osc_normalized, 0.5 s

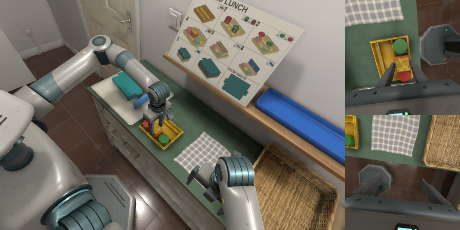R 392 -426 189, 0 0 -100, 0 -100 0, 128. L 508 -60 82, 0 0 -100, -100 0 0, 53. Base. Camera 171 -380 825, 49 34 -80, 68 -72 11

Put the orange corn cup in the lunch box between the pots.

[0.000, 0.000, 0.000, 0.000, 0.000, 0.000, -1.00, 0.000, 0.000, -0.170, 0.000, 0.000, 0.000, 0.23, 0.000, 0.000, 0.000]
